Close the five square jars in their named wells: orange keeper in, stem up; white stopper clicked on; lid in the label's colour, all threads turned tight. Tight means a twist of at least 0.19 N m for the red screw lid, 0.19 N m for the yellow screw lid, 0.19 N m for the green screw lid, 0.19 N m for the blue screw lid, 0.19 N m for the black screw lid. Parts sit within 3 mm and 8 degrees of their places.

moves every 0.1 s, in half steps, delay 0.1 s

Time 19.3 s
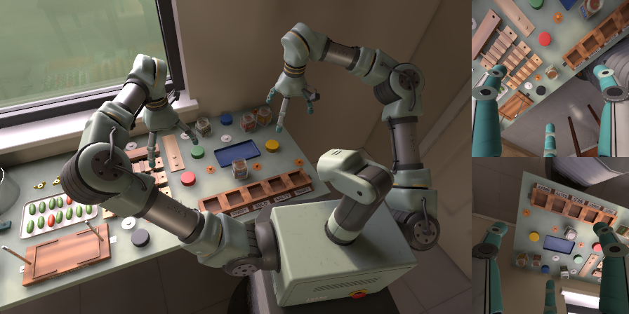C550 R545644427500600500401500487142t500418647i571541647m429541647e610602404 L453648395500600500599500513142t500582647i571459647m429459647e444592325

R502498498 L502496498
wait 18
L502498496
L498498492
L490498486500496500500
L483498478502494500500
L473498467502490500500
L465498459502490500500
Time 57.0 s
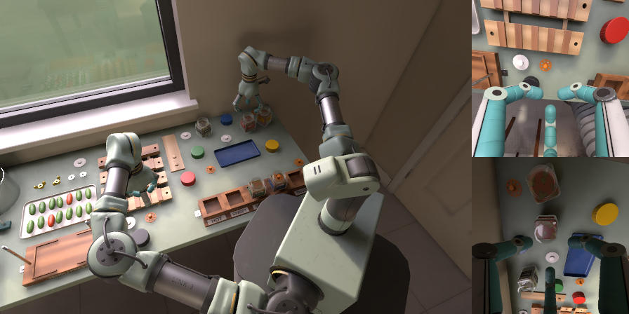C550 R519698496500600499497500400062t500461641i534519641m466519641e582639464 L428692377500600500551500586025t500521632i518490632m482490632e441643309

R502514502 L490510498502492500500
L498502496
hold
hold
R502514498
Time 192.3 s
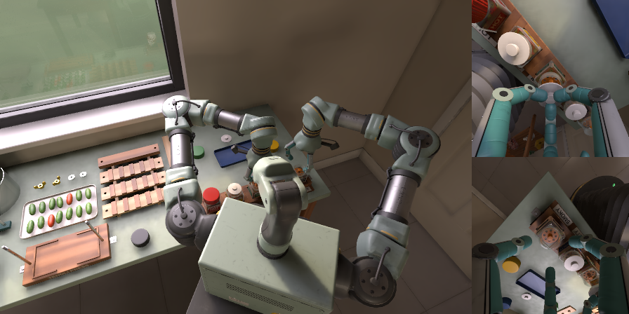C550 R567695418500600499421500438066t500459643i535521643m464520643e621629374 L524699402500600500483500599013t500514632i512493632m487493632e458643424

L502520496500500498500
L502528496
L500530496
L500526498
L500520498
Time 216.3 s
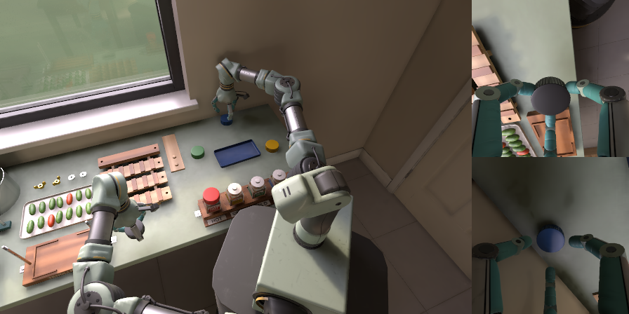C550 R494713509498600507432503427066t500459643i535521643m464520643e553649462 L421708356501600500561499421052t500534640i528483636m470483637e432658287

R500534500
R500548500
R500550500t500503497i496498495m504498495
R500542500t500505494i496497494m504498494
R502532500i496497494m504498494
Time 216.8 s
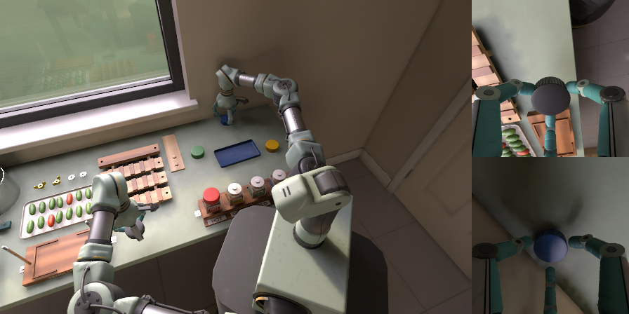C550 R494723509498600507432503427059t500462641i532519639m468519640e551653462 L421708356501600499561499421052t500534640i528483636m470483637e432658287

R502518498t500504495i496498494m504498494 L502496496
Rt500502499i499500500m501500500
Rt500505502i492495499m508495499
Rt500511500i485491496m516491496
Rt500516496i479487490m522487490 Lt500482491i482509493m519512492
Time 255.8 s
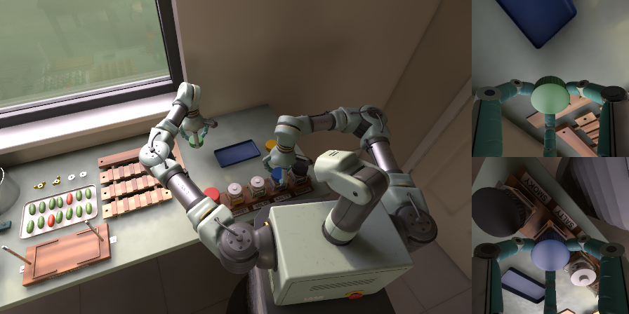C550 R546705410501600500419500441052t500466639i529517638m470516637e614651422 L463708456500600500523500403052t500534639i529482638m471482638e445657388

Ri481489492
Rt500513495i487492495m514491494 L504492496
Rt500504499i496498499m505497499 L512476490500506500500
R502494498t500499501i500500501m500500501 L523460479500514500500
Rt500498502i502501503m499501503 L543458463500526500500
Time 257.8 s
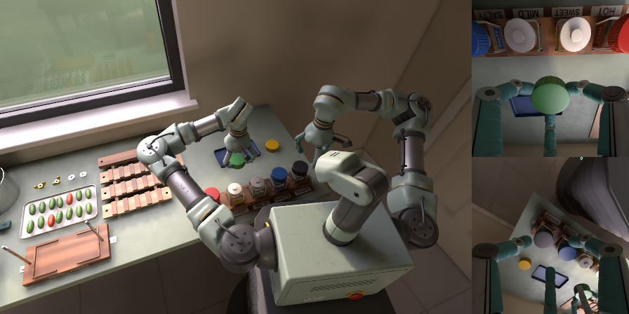C550 R570677409500600501409500459066t500459644i535521644m464521644e638633415 L509695416500600500429500429052t500534639i529482638m471482638e448650389

L574486434500546498500
L570492438500544498500
L555506451500536500500
L537520467500526500500
L518518482498514500500i483513492m518512492
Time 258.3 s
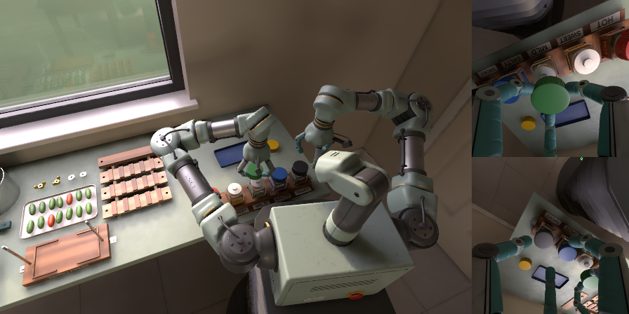C550 R571677409500600501409500459066t500459644i535521644m464521644e638633415 L524695403500600500410500457052t500534639i529482638m471482638e456650395

hold
hold
R500498498
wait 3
L500498500
L498498500
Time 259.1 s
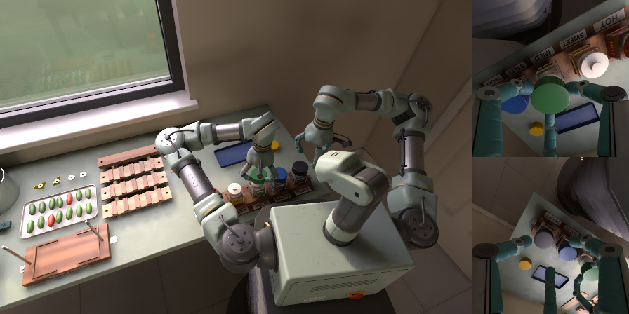C550 R570677409500600501409500459066t500459644i535521644m464521644e638633415 L525696402500600499409500459052t500534639i529482638m471482638e457651396

hold
L500498498
hold
hold
L502510496502502500500
L502522494504502500500
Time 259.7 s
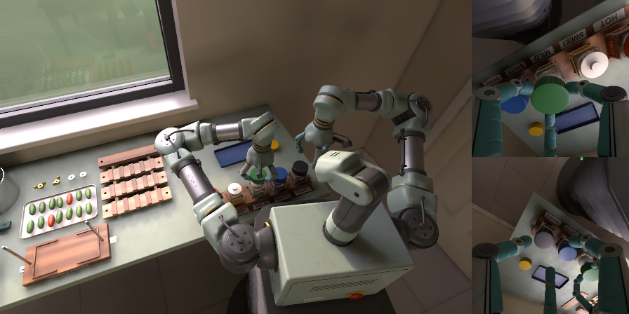C550 R570677409500600501409500459066t500459644i535521644m464521644e638633415 L525697402500600500409500459052t500534639i529482638m471482638e457652396

L500530494
L500530496
L500526498
L500522498
hold
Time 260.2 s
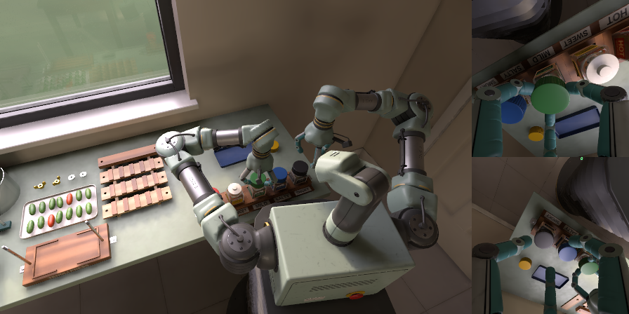C550 R570677409500600501409500459066t500459644i535521644m464521644e638633415 L525704402500600501408500460052t500534639i529482638m471482638e456656396

L500504498
hold
hold
L500502498500544500500
L500502498500590500500
L500502498500624500500
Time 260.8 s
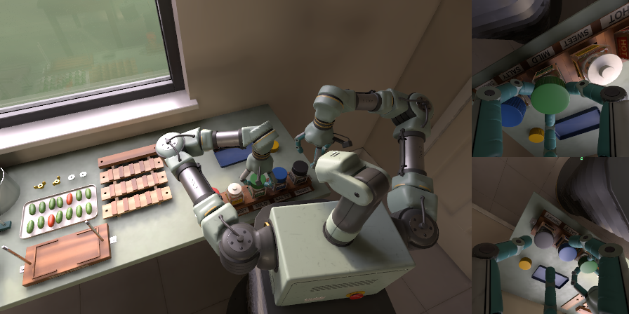C550 R570677409500600501409500459066t500459644i535521644m464521644e638633415 L525704402500600501404501472052t500534639i529482638m471482638e456655395

L500502498500634500500
L500502498500638500500
L500502498500638500500
L500502498500638500500
L500502498500638500500
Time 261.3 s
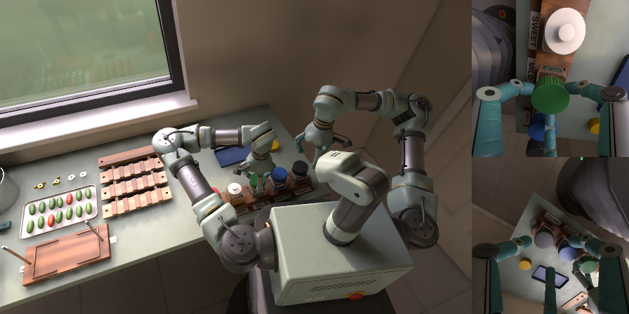C550 R570677409500600501409500459066t500459644i535521644m464521644e638633415 L525704402501600501424501565052t500533639i529482638m471482638e455648394

L500502498500638500500
L500502498500638502500
L498502498500638502500
L498502498500638500500
L500502500500638500500
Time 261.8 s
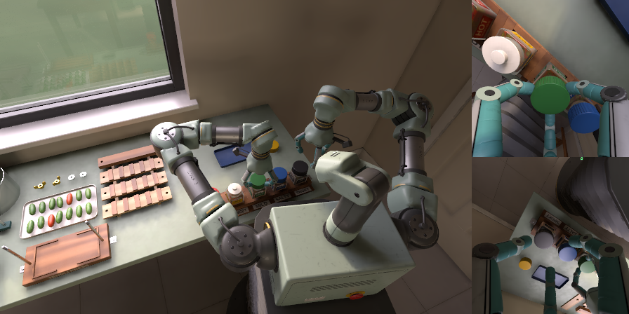C550 R571677409500600501409500459066t500459644i535521644m464521644e638633415 L525704402501600499517501599052t500533639i529482638m471482638e455642393

L500502500500638500500
L500502500500638500500
L500502500500638500500
L500502500500638500500
L500502500500638500500
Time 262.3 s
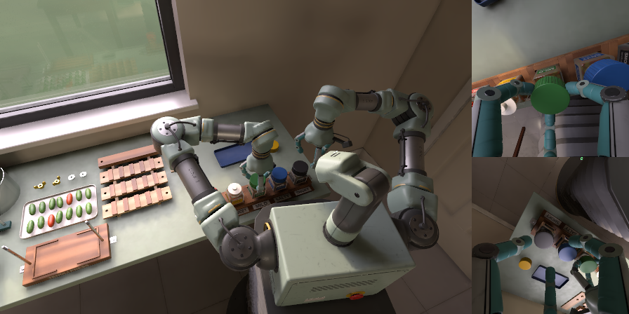C550 R570677409500600501409500459066t500459644i535521644m464521644e638633415 L525705402500600498593501536052t500533639i529482638m471482638e457636392

L500502498500638500500
L500502498502638500500
L500502498500638500500
L500502498500638500500
L500502498500638500500
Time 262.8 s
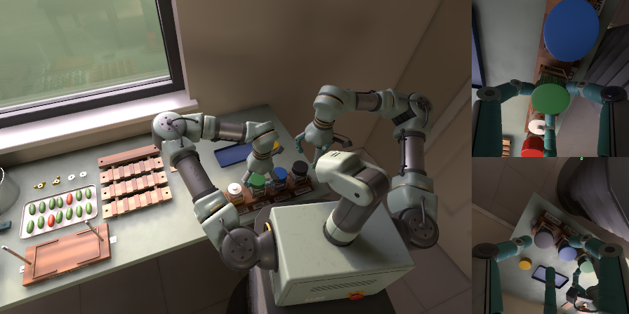C550 R570677409500600501409500459066t500459644i535521644m464521644e638633415 L525705402498600500579501439052t500534639i529482638m471482638e458631392

L500502498500638500500
L502502498500638500500
L502502498500638500500
L502502498500638500500
L502502498500630500500i484514492m518511493
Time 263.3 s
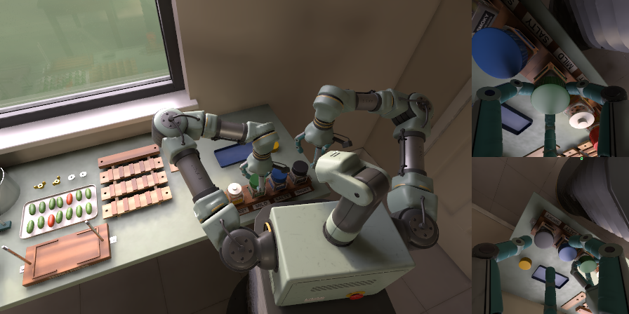C550 R570677409500600501409500459066t500459644i535521644m464521644e638633415 L525705402499600501479501402052t500534639i529482638m471482638e459627390

L502502498500592500500
L502502498500548500500
hold
hold
hold
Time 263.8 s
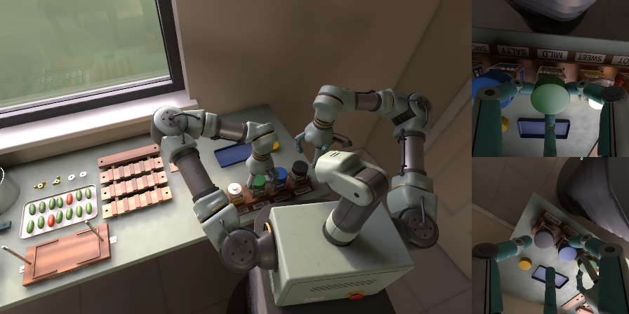C550 R570677409500600501409500459066t500459644i535521644m464521644e638633415 L525705402500600502443501418052t500534639i529482638m471482638e459626390

L502500498t500486493i487511494m514509495
L502498498t500495499i495504499m505503499
L502496498500492500500t500501501i500500501m500500501
L500494498500478500500t500502503i502499503m499499503
L500494498500446500500t500502504i503498505m498498505
L500496498500414500500t500502504i502498505m498499505e498504502
L502496498500386498500
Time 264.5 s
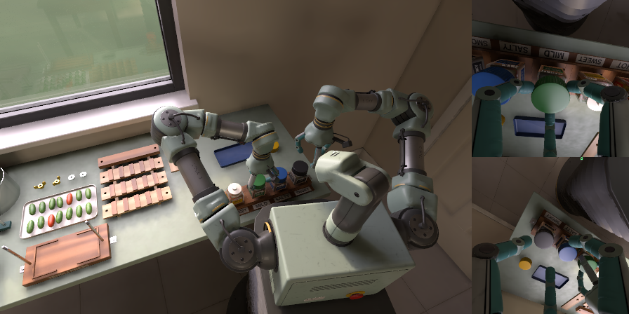C550 R570677409500600501409500459066t500459644i535521644m464521644e638633415 L525704402499600501466501406060t500538643i532480642m468480643e459626390

L502496498500370498500i500500501m499500500
L500498498500362498500t500502500i502500500m498500499
L500498498500358498500t500503500m498499500
L500498498500358500500i503499500m498499500
L500498498500358500500m498499500
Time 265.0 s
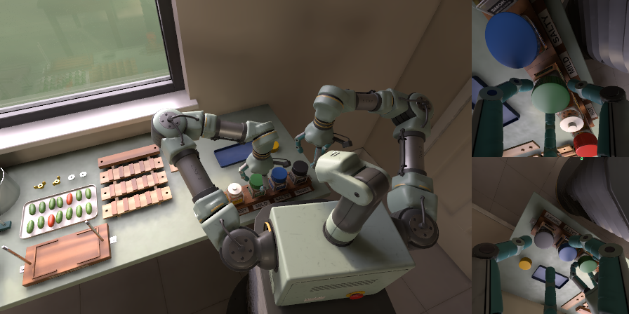C550 R570677409500600501409500459066t500459644i535521644m464521644e638633415 L525704402499600500563501422064t500541644i534480644m466480644e458630391

L500498496500358500500
L502498498500358500500m499500500
L500498498500356500500
L500498498500356500500
L500498498502358500500
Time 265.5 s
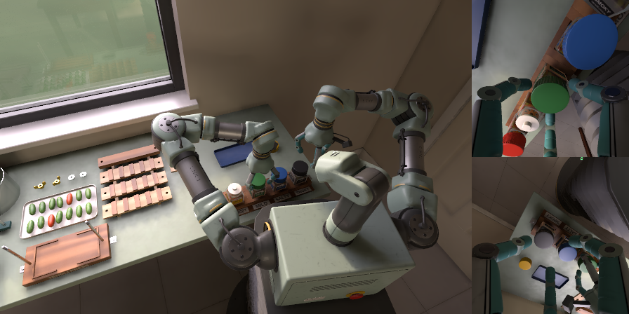C550 R570677409500600501409500459066t500459644i535521644m464521644e638633415 L525704402499600499600501507066t500541644i535479644m464479643e457635392

L500498498502358500500
L500496498500358500500e496522504
L500498498500358498500
L500498498500358500500
L502498496500358500500t500498496i497502495m504502495
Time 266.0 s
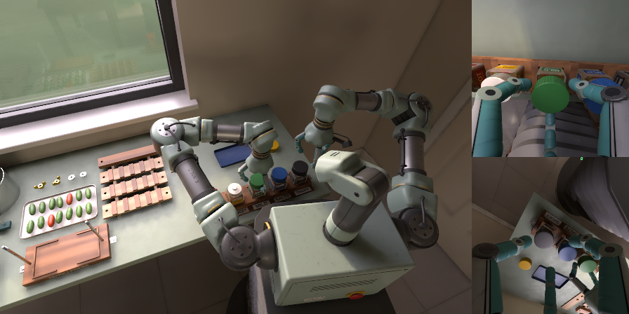C550 R570677409500600501409500459066t500459644i535521644m464521644e638633415 L525704402500600499531500595066t500541644i535479644m464479644e455641393

L502498498500358500500t500496494i496503494m504502494
L502498498500364500500t500496494m504502494
L500498498500404500500t500496494i496502494m504502494
Li500499501m501501499
Lt500498499i499500500
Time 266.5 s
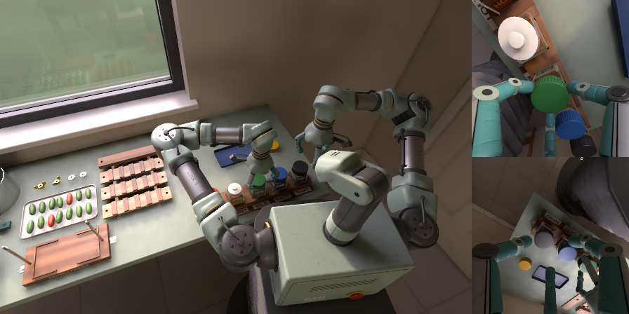C550 R570677409500600501409500459066t500459644i535521644m464521644e638633415 L525704402501600500450500587056t500536636i531482637m469482636e455646394

Lt500495503i492505498m508505498
Lt500489501i483510492m517510493
L500498498500506500500t500483497i478513488m522513488
L502498498500542500500t500483495i479512489m521512489
L502500496500584500500
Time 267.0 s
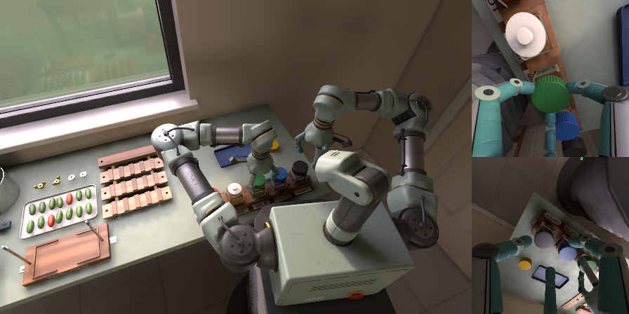C550 R570677409500600501409500459066t500459644i535521644m464521644e638633415 L525704402501600500451500587053t500535640i530483637m470483636e455646394

L502500496500614500500t500484494i480511490
L502500496500624500500
L502498496498628500500
L502498498498628500500
L502498498498628500500
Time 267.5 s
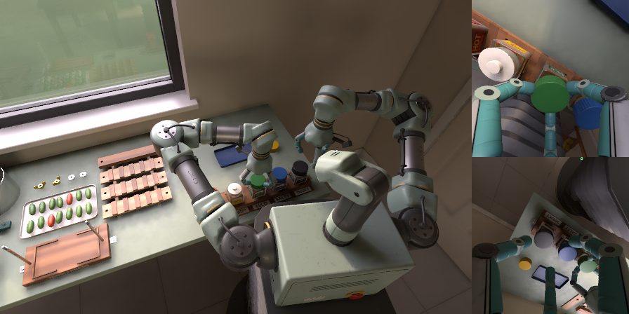C550 R570677409500600501409500459066t500459644i535521644m464521644e638633415 L525704402500600500533500594053t500535639i530483637m471483636e456640393

L502498496500628500500
L502500496500628500500
L500498496500628500500
L500500496500628502500
L500498496500628502500
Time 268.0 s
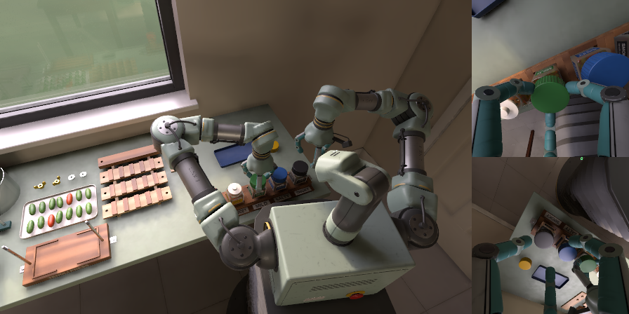C550 R570677409500600501409500459066t500459644i535521644m464521644e638633415 L525704402500600499596500526052t500535639i530483637m471483636e456635392

L500500496500628502500
L498500496500628500500
L498500498500628500500t500483494i480511491m520511491
L498498498500624500500
L500498498502602500500
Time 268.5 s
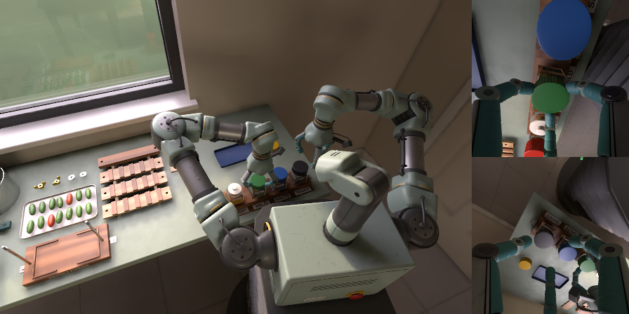C550 R570677409500600501409500459066t500459644i535521644m464521644e638633415 L525705401500600499577500436052t500534639i530483637m471483636e457631391

L500498498502578500500
L500498498502560500500
L500498498502552502500
L500498498502550502500
L500498500500548500500
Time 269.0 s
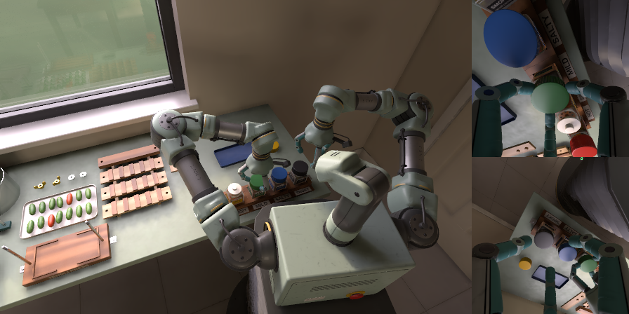C550 R570677409500600501409500459066t500459644i535521644m464521644e638633415 L525705401499600500531500405052t500534639i529482637m471483636e458629391

L500498500500548500500
L500498500502550500500
L500498498502550500500t500483493i482513491
L500498498502548500500
L500498498500540500500
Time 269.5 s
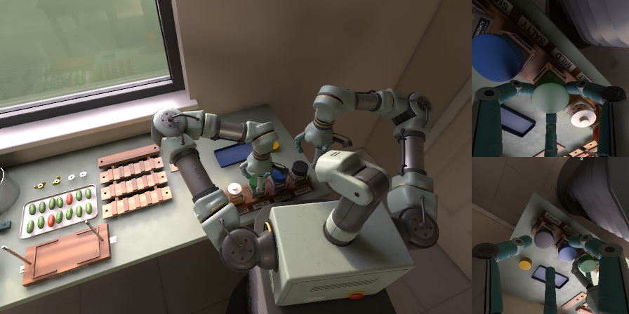C550 R571677409500600501409500459066t500459644i535521644m464521644e638633415 L525705402499600500495500400052t500534639i528481637m469484637e458628391

L500498498500530498500t500483492i483515491m522509490
L500498498500488500500
Lm523508490
hold
hold
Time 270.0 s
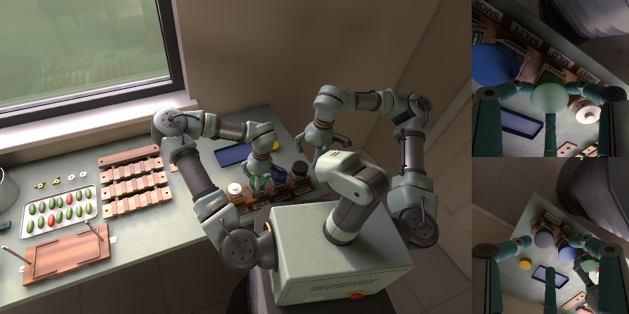C550 R570677409500600501409500459066t500459644i535521644m464521644e638633415 L524705402499600500491499400052t500534639i530483638m471482636e459628391

Li479513490m519511491
R508498498500502500500 Lt500491497i489507496m510506497
R520498501500504500500 L502496498t500501500i499500500m500501500
R536498501500506500500 L502494498t500501501i501500502m499499502
R548498501500508500500 Lt500502503i502499504m498499504
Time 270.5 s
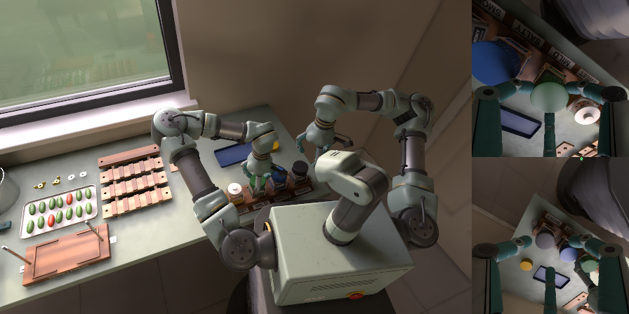C550 R573677409500600500408500461066t500459644i535521644m464521644e641633414 L525705402499600500491500400056t500536640i532482639m470481637e458628391

R548498501500508500500 L502482496t500502504i503499505m498498505
R538498501500506500500 L500462496t500503505i502499505m498499505
R522498501500504500500 L502432500500488500500t500502503i501500502m499499504
L502404504502470500500m499500502
L509406520502444500500t500504501i501499501m497499502
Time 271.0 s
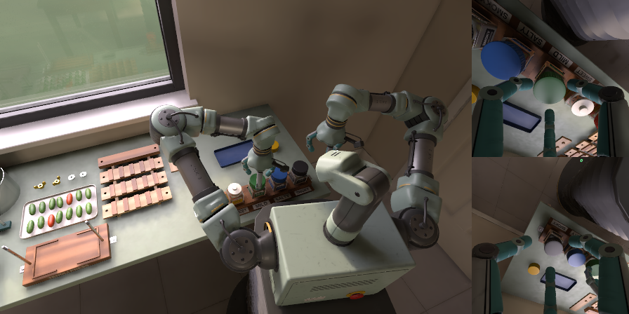C550 R580677410500600500406500465066t500459644i535521644m464521644e648634412 L525692402499600500502500400062t500539645i535481644m467479644e458622388

L517440548502422500500i502498502
L526484575500406500500i502498501m497500501
L532516591500398500500
L533532599502396500500i501499500
L533538599502396500500
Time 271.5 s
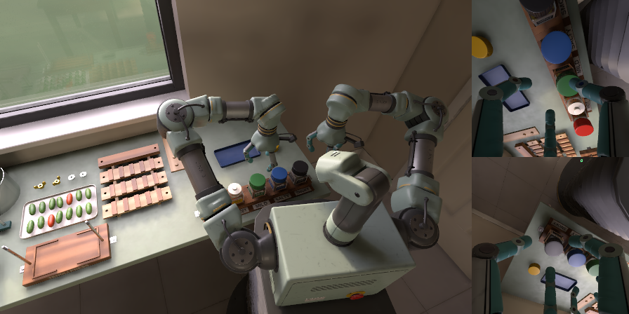C550 R580678410500600500406500465066t500459644i535521644m464521644e648634412 L530690418499600499561500421068t500542646i537479645m464479645e466621392

R500496496 L533538599502396500500
L533538599502396500500
L533538599504396500500
L533538599504396500500
L533538599504396500500
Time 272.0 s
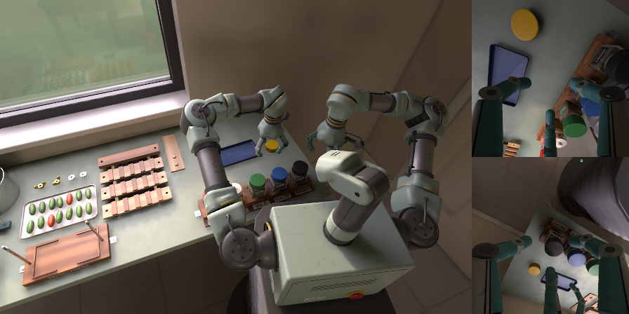C550 R580677410500600500406500465066t500459644i535521644m464521644e648634412 L538699440499600499599501488069t500542646i537479645m464479645e480630402

L533538599502396500500
L533538597502396500500
L534538595502398500500
L528538579502412500500
L519542555504436500500
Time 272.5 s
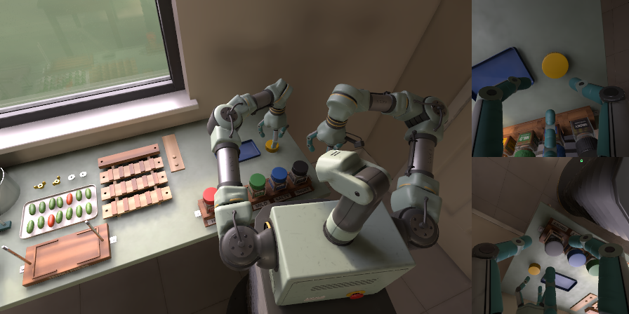C550 R581677410500600500406500465066t500459644i535521644m464521644e648634412 L545708461499600498580502561069t500542646i537479645m464479645e500641409

L509536528504460500500
hold
L500506502
L498498498
hold
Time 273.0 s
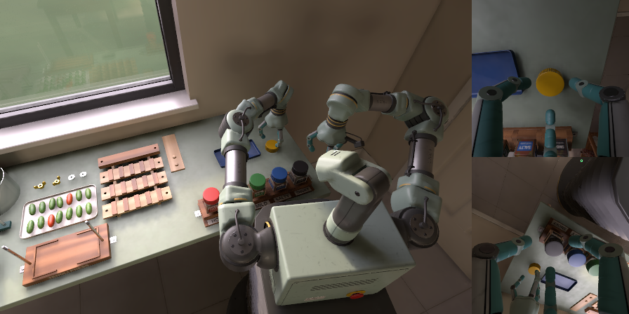C550 R581677410500600500406500465066t500459644i535521644m464521644e648634412 L546713465499600500568501574069t500542646i537479645m464479645e504646410

hold
hold
hold
R496498498 L496496496
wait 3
L498516494500500498500
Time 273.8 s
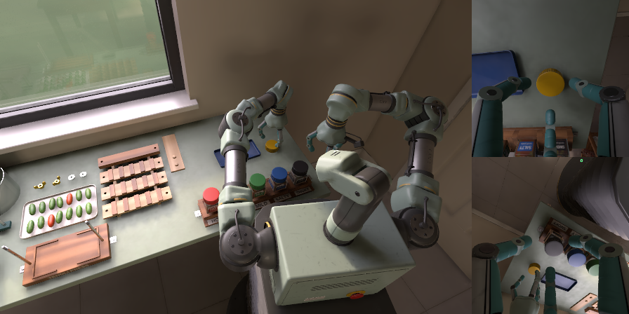C550 R580677410500600500406500465066t500459644i535521644m464521644e648634412 L546713465499600500568501573069t500542646i537479645m464479645e504646410

L498536494500500496500
L498552494
L498554496t500497496i496502495m503502495
L498546496t500496494i496502494m504502494
R498496496 L498534496i496502494
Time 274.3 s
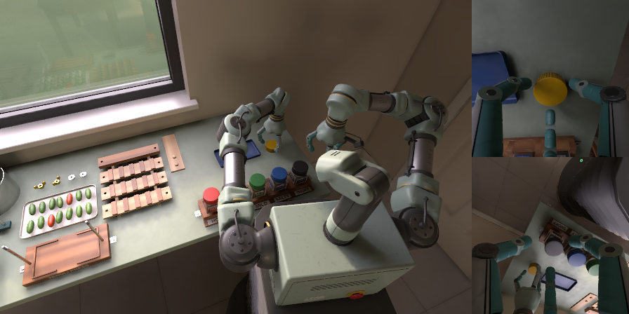C550 R580677410500600500406500465066t500459644i535521644m464521644e648634412 L546724465501600500568500573061t500539642i533481641m467481641e502652410

L498518496t500496494i496502494m503502494
Lt500496495i496502494m504502494
Li496502494m504502494
Lt500496500i497502500m503502500
Lt500493501i489507498m511506498
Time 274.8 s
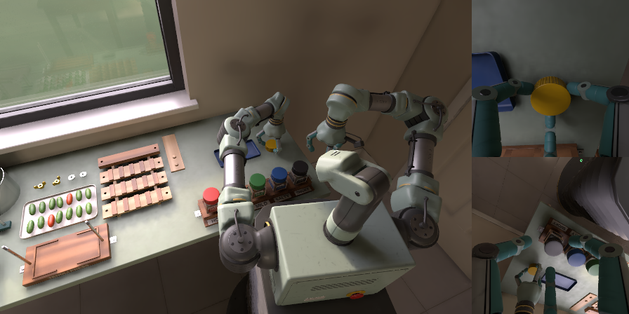C550 R580677410500600500406500465066t500459644i535521644m464521644e648634412 L546725465501600500568500573055t500536637i530482635m470482635e502654410

L498494496t500486498i482511494m518511494
L498476496500496500500t500483496i479512491m521512491
L496454494500490500500t500483494i480511491m519511491
L489436480500472500500
L477428461500454500500t500483493
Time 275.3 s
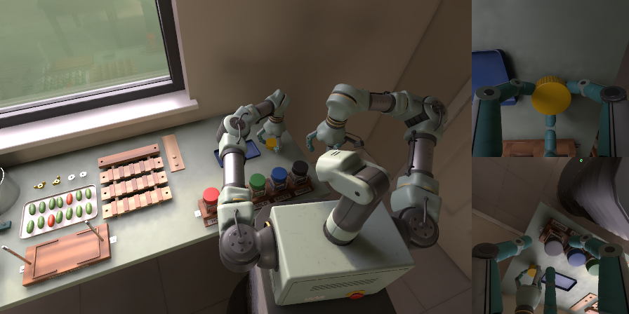C550 R580677410500600500406500465066t500459644i535521644m464521644e648634412 L546720464500600500563500578052t500535640i529484636m471484636e501649410

L466436441500436500500i481511491
L458448429500424500500
L454460421500418500500
L452462419500416500500
L452462419500416500500
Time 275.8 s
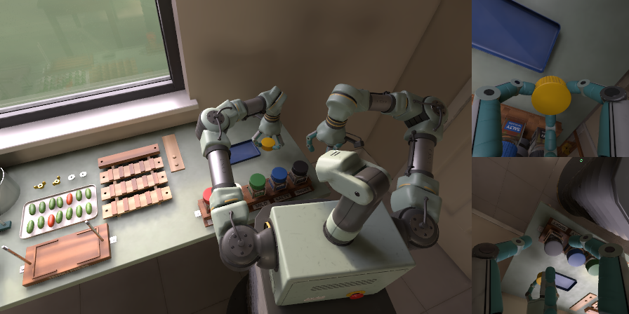C550 R580677410500600500406500465066t500459644i535521644m464521644e648634412 L537709450500600501513499599052t500535640i529484636m471484636e482640405

L452462421498414500500
L454462421498414500500
L454462421498414500500
L454462421500416500500t500482492i482511492m518511492
L454462421500416500500
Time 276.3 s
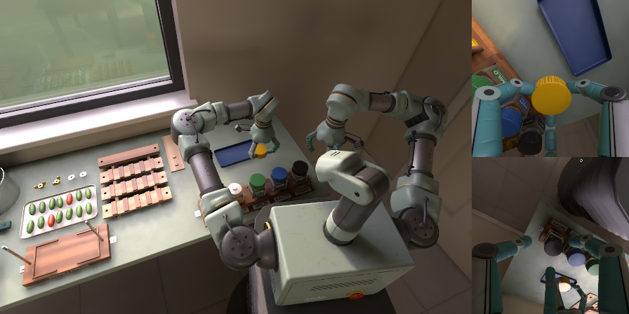C550 R580677410500600500406500465066t500459644i535521644m464521644e648634412 L527701433500600501451499587052t500535640i529484636m471484636e466636398

L454464419500416500500
L454464421498414500500
L454462421498414500500
L454462421498416500500
L454462421500416500500
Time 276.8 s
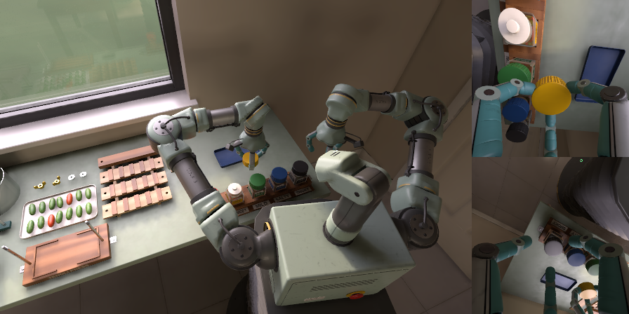C550 R580677410500600500406500465066t500459644i535521644m464521644e648634412 L517693416500600501409499541052t500535640i529484636m471484636e452634388

L454464421500416500500
L454468421500416500500
L456476423498416500500
L460502429498416500500
L466528439498422500500
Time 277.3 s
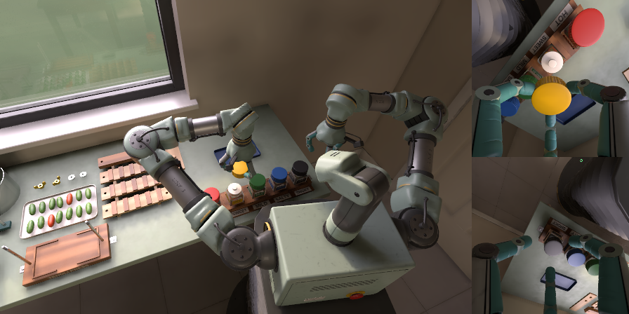C550 R580677410500600500406500465066t500459644i535521644m464521644e648634412 L507688399499600501402500478052t500535640i529484636m471484636e440635378

L477548459500440500500
L489552478500460500500
L496538490500480500500
hold
Lt500481491m518511493
